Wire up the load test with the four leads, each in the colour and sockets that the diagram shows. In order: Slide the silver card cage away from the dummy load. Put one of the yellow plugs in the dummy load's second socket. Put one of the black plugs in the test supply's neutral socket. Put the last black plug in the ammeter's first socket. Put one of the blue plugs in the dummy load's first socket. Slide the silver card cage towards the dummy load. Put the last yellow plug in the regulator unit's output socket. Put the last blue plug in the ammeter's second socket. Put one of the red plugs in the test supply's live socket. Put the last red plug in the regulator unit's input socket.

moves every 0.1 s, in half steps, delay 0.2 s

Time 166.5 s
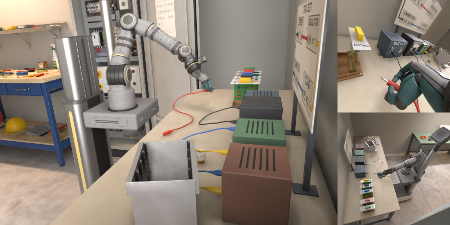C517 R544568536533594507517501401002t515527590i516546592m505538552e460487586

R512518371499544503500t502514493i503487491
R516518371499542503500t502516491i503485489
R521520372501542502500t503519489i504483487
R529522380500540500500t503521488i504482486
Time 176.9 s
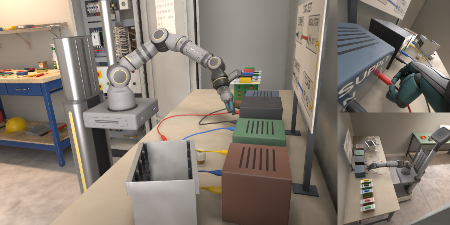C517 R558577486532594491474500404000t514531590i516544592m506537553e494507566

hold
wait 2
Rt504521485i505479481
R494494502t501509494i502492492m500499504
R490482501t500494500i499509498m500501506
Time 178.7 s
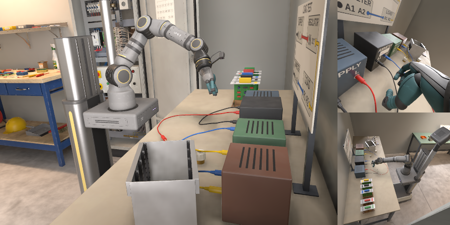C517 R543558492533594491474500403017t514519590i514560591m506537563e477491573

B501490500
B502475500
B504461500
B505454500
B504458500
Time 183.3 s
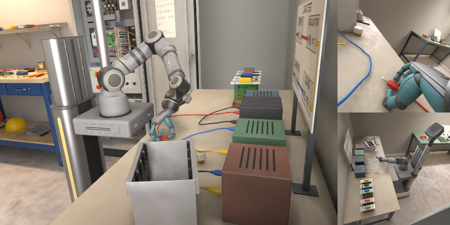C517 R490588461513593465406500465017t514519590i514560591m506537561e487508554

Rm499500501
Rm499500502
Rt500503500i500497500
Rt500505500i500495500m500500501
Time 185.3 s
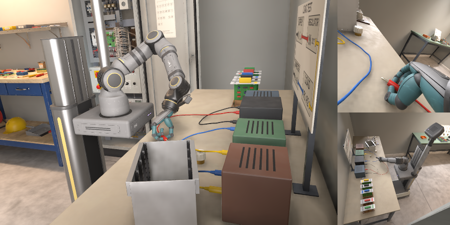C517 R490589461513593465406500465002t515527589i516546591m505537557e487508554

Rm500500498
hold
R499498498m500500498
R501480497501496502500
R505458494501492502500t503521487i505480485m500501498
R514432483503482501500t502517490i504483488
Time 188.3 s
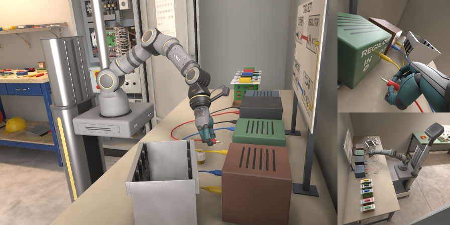C517 R528578424528595488461500408003t514527590i516546592m505538552e487507519

R536500487499502496500
R534500487
R527500492499500496500t502512495i502488492
R520498491t502511495i502489493
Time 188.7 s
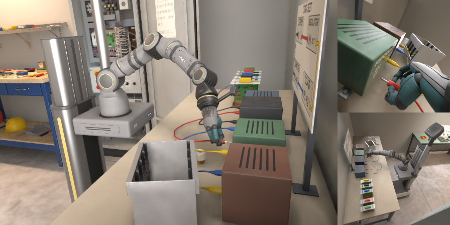C517 R534578422530595487460500408003t514527590i516546592m505538553e489512517

R511498494
hold
R502500499
Rt502512495i503488492
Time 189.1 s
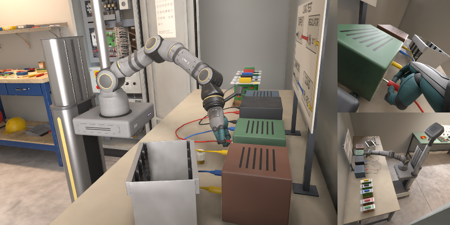C517 R537578421531594487460500408003t514527590i516546592m505538553e489513515

Rt502514493i503486490
R502500499t503518490i504483487
R510500497t503520488i504481485
R517500495t504522487i505480483
R524498490t504523486i505479482
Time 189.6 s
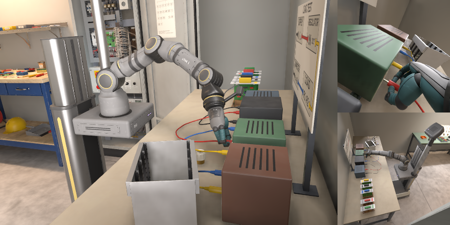C517 R538578421531594487460500408002t514527589i516546591m505538553e489514515

R524498490
R519498494
hold
hold
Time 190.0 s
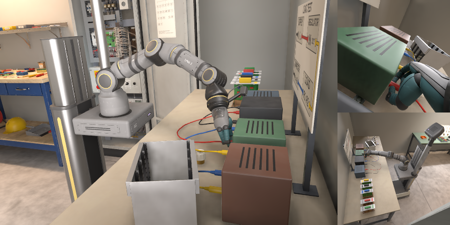C517 R541578419531594487460500409002t513528589i516546591m505538553e490517513

hold
R503500501
R495500504
hold
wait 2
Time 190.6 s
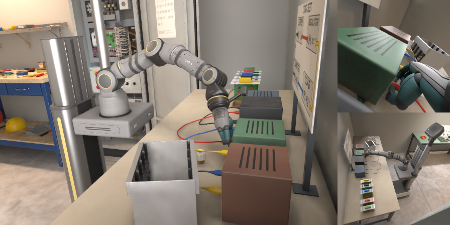C517 R540578420531594486460500408002t514528590i516546591m505538553e490516514

R498498501t503518490i504483488
R496494501t501506497i501493496
R492482502t500499500i500500501
R487466506t500499500i500501500
R472442511t499498500i500501499
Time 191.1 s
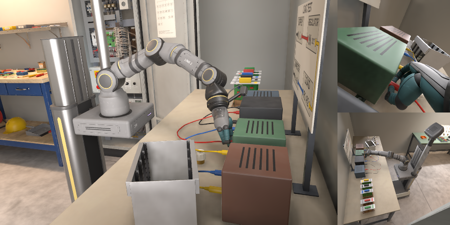C517 R540577420531594487460500408004t515527590i515548593m505538553e490515514

R459428517t500497500i500502499
R445428519t499493501i499509500m500499504
R440438521t499490501i498513500m500498506
R445454519501500502500t498486501i498517500m500498506
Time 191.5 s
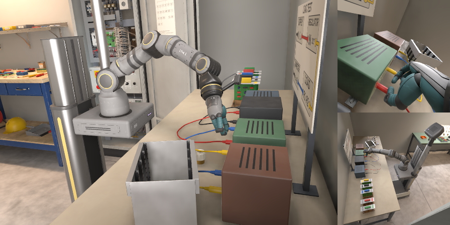C517 R534566422531594486460500408009t514523590i515551592m505538554e486506518

R459468515t499488502i498515500m500500505
R477484507t500493501m500500504
R490494503t500497500
hold
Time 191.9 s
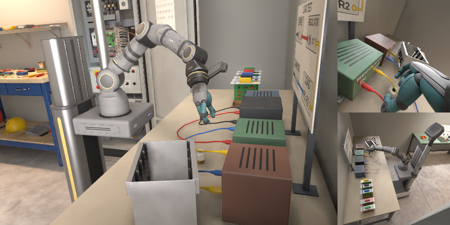C517 R526559425531594487460500408032t513509592i513569592m505536561e481498523

hold
Ri500500501
hold
hold
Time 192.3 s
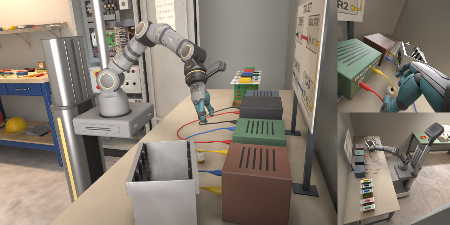C517 R525559426531594487460500408033t513508592i512571592m505536562e481498523

hold
hold
R500498500
hold
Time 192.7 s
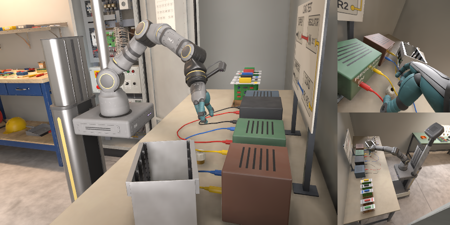C517 R525559426531594487460500408033t513508592i512570593m505536562e481498523

done
